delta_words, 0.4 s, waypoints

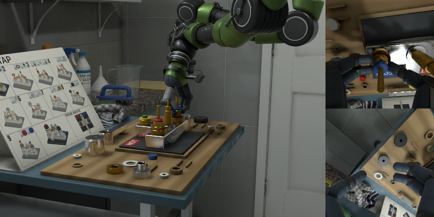R 59 215 1568, 0 100 0, 47 0 -88, 47, tips 0 -33 130, 12 32 130, -12 32 131. L 42 298 1324, 1 100 0, -53 0 -85, 22, tips 0 20 129, 12 -19 130, -12 -18 130. Base. Camera 379, 0 21 98, 100 0 0

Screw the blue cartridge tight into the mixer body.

R right 0 open 1t500500500i500500500m500500500 L right 1 near 1 cw 60 close 15t500489494i500510496m500509496 B500500500
